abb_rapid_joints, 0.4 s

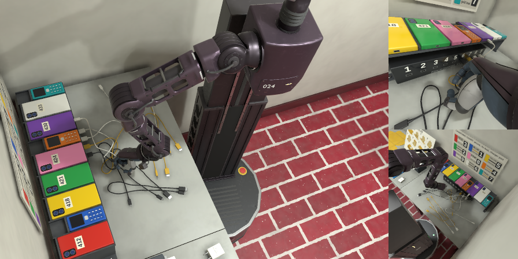R joints 21 70 -104 101 19 -74 -139, 125 -470 72, 31 -29 -91, -69 -73 0, 6, tips 14 26 90, 15 53 92, 5 37 62, -8 34 56, -18 33 50. Torso joints 882. Base. Camera 795 -532 1450, -49 22 -84, 22 97 12
MoveAbsJ [20.7,70.5,-104.4,100.9,18.9,-73.6,-138.9], vmax, fine, tool0;
g_MoveTo 6.2;
Set_thumb [14.4,26.0,90.3];
Set_index [14.7,53.1,91.8];
Set_middle [5.4,36.6,62.2];
Set_ring [-8.0,33.9,55.8];
Set_little [-17.9,32.6,50.2];
Set_torso [881.9];
Set_base [0.0,0.0,0.0];

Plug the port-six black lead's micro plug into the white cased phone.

MoveAbsJ [20.0,71.1,-108.0,101.8,3.7,-73.6,-143.9], vmax, fine, tool0;
g_MoveTo 6.4;
Set_thumb [14.7,25.7,90.9];
Set_index [14.4,52.8,91.8];
Set_middle [5.4,36.6,62.4];
Set_little [-17.4,32.5,49.7];
Set_base [0.0,-0.1,0.0];
